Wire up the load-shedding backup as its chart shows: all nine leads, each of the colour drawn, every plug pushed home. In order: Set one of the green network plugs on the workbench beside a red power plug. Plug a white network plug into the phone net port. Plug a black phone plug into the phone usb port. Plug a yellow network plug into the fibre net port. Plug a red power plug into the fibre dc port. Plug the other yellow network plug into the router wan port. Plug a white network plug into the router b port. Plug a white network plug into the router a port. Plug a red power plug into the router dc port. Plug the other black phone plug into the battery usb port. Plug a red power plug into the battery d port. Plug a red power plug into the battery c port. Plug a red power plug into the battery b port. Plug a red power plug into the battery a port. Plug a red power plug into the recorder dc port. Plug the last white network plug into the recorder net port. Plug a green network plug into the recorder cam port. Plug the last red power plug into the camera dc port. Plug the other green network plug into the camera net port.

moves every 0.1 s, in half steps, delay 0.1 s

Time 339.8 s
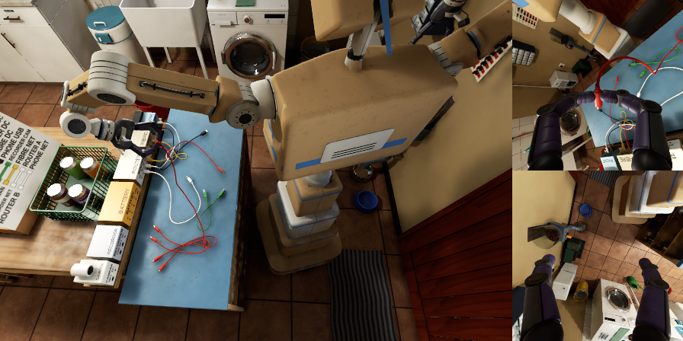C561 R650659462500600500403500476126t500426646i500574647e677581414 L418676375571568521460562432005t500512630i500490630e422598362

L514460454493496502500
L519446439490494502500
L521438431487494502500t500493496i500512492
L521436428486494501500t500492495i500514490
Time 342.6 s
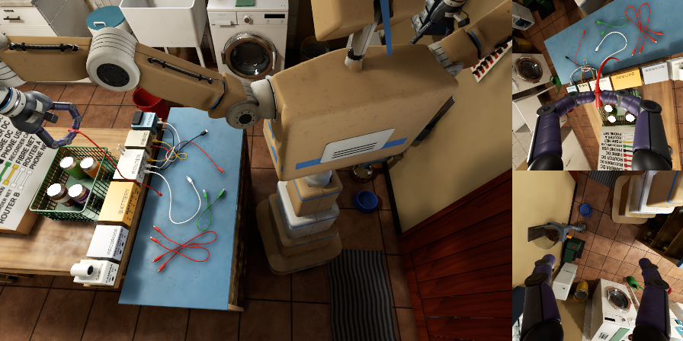C561 R650659462500600500403500476126t500426646i500574647e677580414 L380636356521595523469529410005t500511630i500489630e429586361

Lt500494497
hold
hold
hold
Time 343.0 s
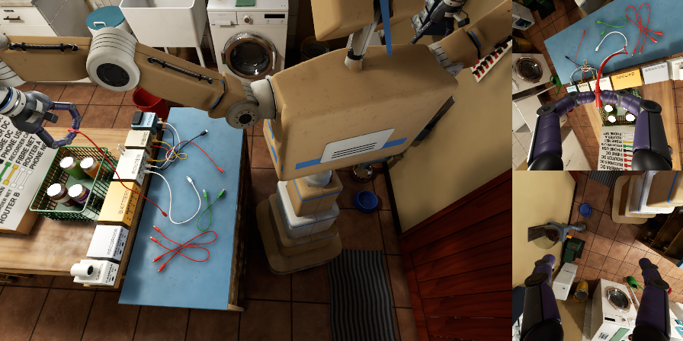C561 R650659462500600500403500476126t500426646i500574647e677580414 L380636356521595523469529410005t500511630i500489630e429586361

hold
hold
hold
hold
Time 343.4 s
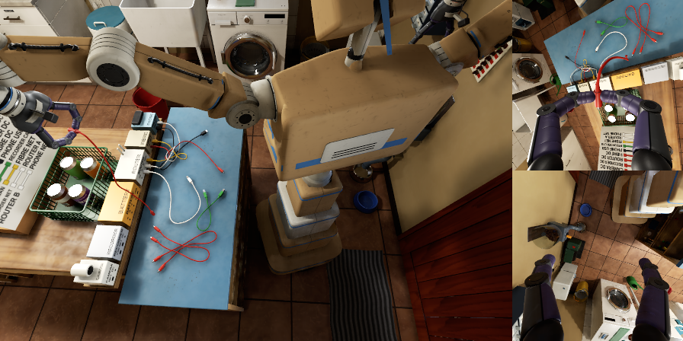C561 R650659462500600500403500476126t500426646i500574647e677580414 L380636356521595523469529410005t500511630i500489630e429586361

hold
hold
hold
hold
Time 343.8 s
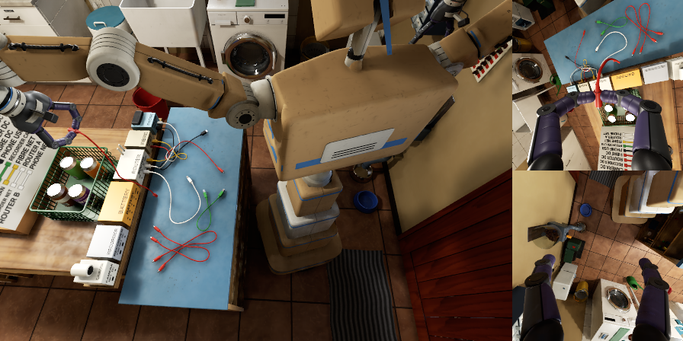C561 R650659462500600500403500476126t500426646i500574647e677580414 L380636356521595523469529410005t500511630i500489630e429586361

hold
hold
hold
hold
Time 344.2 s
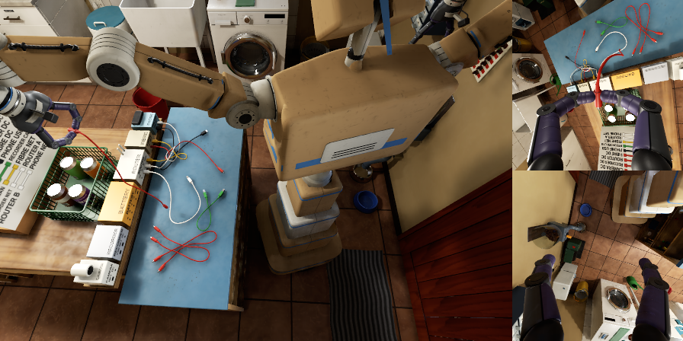C561 R650659462500600500403500476126t500426646i500574647e677580414 L380636356521595523469529410005t500511630i500489630e429586361

hold
hold
hold
hold
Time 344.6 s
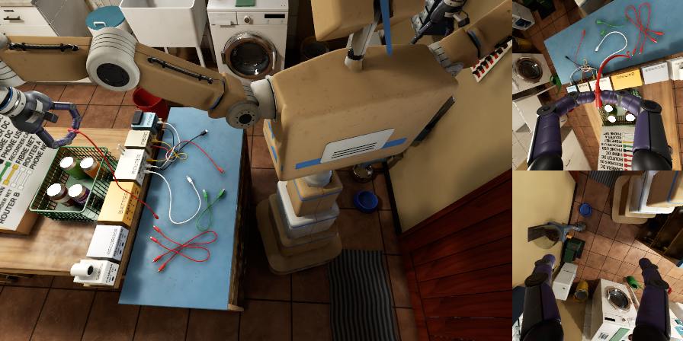C561 R650659462500600500403500476126t500426646i500574647e677580414 L380636356521595523469529410005t500511630i500489630e429586361

hold
hold
hold
hold
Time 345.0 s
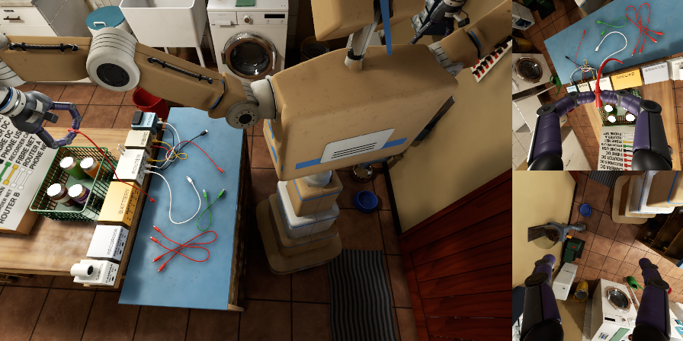C561 R650659462500600500403500476126t500426646i500574647e677580414 L380636356521595523469529410005t500511630i500489630e429586361

hold
hold
hold
hold
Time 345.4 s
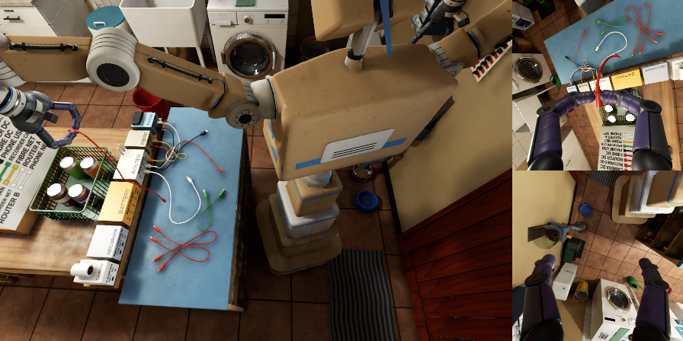C561 R650659462500600500403500476126t500426646i500574647e677580414 L380636356521595523469529410005t500511630i500489630e429586361

hold
hold
hold
hold
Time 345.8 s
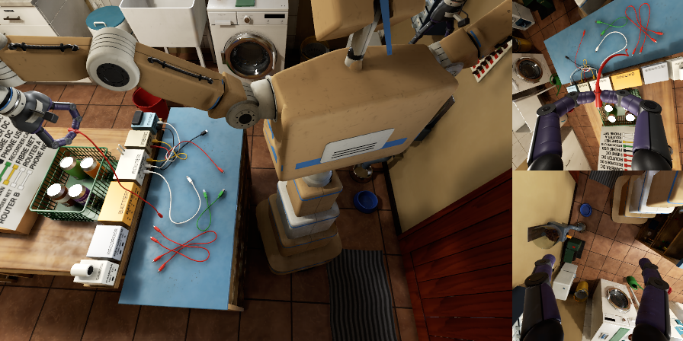C561 R650659462500600500403500476126t500426646i500574647e677580414 L380636356521595523469529410005t500511630i500489630e429586361

hold
hold
hold
hold
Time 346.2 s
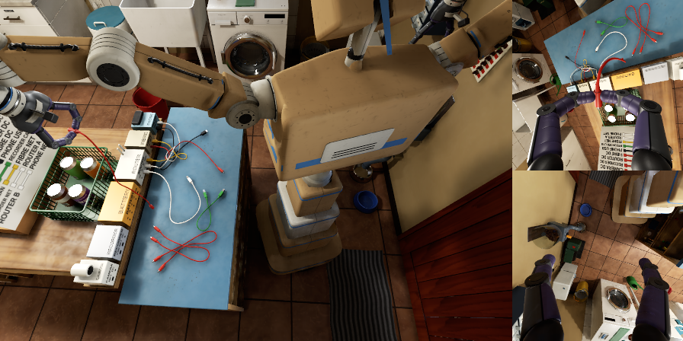C561 R650659462500600500403500476126t500426646i500574647e677580414 L380636356521595523469529410005t500511630i500489630e429586361

hold
hold
hold
hold
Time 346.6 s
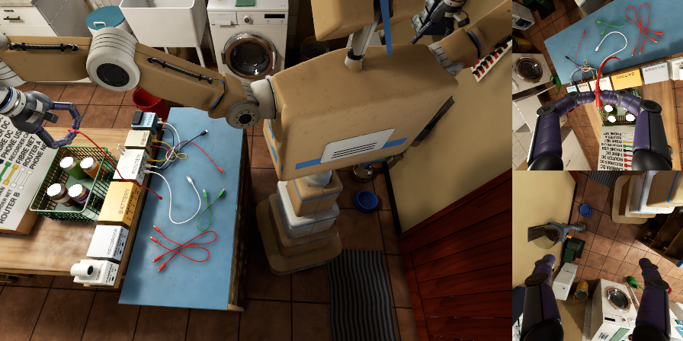C561 R650659462500600500403500476126t500426646i500574647e677580414 L380636356521595523469529410005t500511630i500489630e429586361

hold
hold
hold
hold
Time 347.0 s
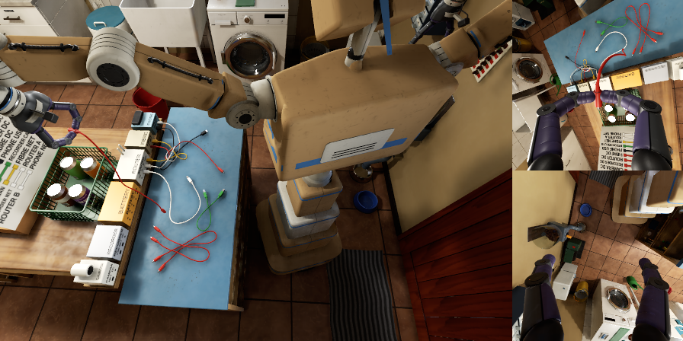C561 R650659462500600500403500476126t500426646i500574647e677580414 L380636356521595523469529410005t500511630i500489630e429586361

Le512486486
Le522478474
Lt500494496e524480470
Le519486469
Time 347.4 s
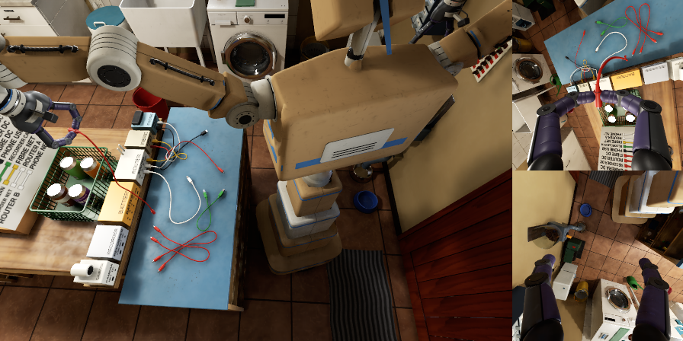C561 R650659462500600500403500476126t500426646i500574647e677580414 L380636356522595523468529410005t500511630i500489630e431584359

Lt500493495i500512492e515492471
Lt500494496i500511493e509498471
Le507502471
Lt500494497e501508472
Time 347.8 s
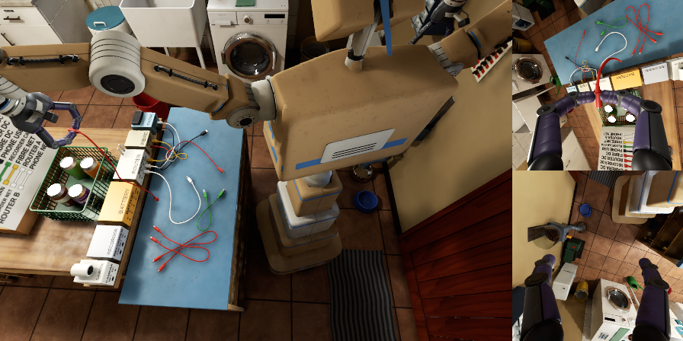C561 R650659462500600500403500476126t500426646i500574647e677581414 L380636356521595523468529410005t500511630i500489630e435582353

Le495516472
Le490524472
Le486530474
L501506498e486528480
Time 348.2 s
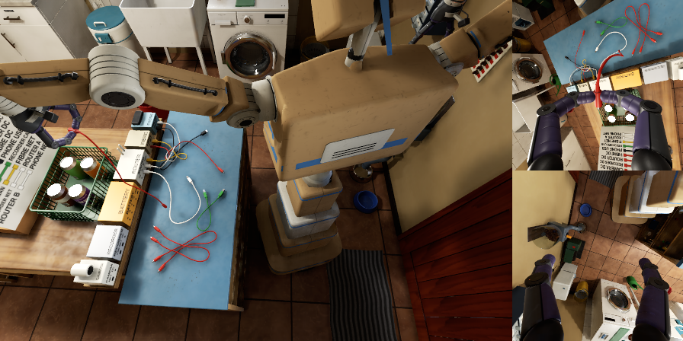C561 R650659462500600500403500476126t500426646i500574647e677581414 L380635356521595522468528409005t500511630i500489630e434585347

L501522498e491518489
L501538498
L501550498501498498500
L516554488511492496500t500493496
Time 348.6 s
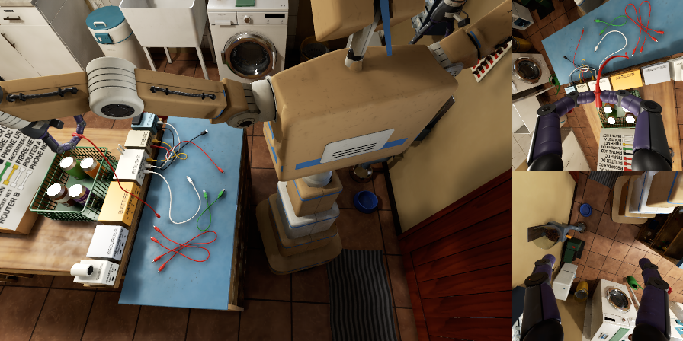C561 R650659462500600500403500476126t500426646i500574647e677581414 L380642356521595523469529410005t500511630i500489630e432589345

L539558471524484494500t500494496
L560554456532478494500t500492496i500513492
L569552452536476492500t500491495i500515490
L574556456536474492500t500490493i500517488
